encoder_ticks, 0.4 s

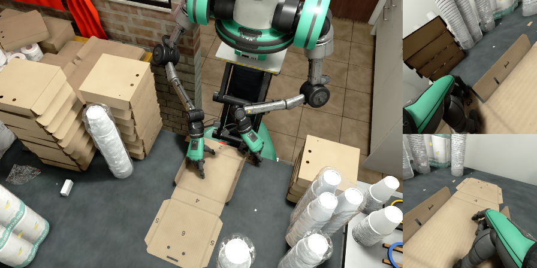R joints 21 31 -51 97 15 -44 64, 462 -31 11, 1 43 -90, 100 -1 1, 76, tips 17 -17 121, 15 105 123, 7 44 74, -10 40 66, -22 39 59. L joints 15 21 -56 103 -16 -108 121, 366 123 4, 15 -1 -99, -36 -93 -5, 26, tips 17 -17 107, 16 -74 108, 6 -43 74, -10 -40 66, -21 -39 60. Torso joints 333. Base. Camera 1053 185 1192, -51 -21 -83, -35 94 -2
2283,2398,1467,3150,2221,1548,2778,76,17,-17,121,15,105,123,7,44,74,-10,40,66,-22,39,59,2215,2285,1411,3221,1863,818,3425,26,17,-17,107,16,-74,108,6,-43,74,-10,-40,66,-21,-39,60,333,0,0,2048

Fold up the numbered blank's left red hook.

2277,2385,1461,3120,2206,1562,2780,61,11,-6,123,14,91,127,7,44,74,-10,40,65,-21,39,59,2191,2296,1446,3247,1901,868,3437,24,17,-19,107,16,-73,108,6,-43,74,-10,-40,66,-21,-39,59,332,0,0,2048
